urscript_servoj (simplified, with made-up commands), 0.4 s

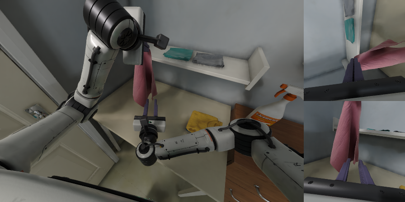R joints 66 1 -110 102 -20 -99 104, 507 91 991, 98 15 -11, 15 -99 0, 30. L joints 62 14 -34 121 11 -112 -51, 577 128 1230, 90 0 -44, -44 -1 -90, 2. Torso joints 404. Base. Head 12 46. Camera 149 16 1375, 68 14 -72, 20 -98 0
right: servoj([1.1545, 0.0131, -1.9223, 1.7831, -0.3473, -1.7260, 1.8216])
right: rq_move(195)
left: servoj([1.0862, 0.2375, -0.5865, 2.1045, 0.1925, -1.9466, -0.8901])
left: rq_move(252)
set_torso([0.404])
set_base([0.000, 0.000, 0.0000])
set_head([0.2012, 0.7984])

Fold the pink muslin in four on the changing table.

right: servoj([1.1449, 0.0135, -1.9162, 1.7068, -0.3527, -1.6552, 1.8401])
left: servoj([1.0857, 0.2380, -0.5870, 2.1054, 0.1915, -1.9454, -0.8898])
left: rq_move(255)
set_base([0.000, 0.000, 0.0001])
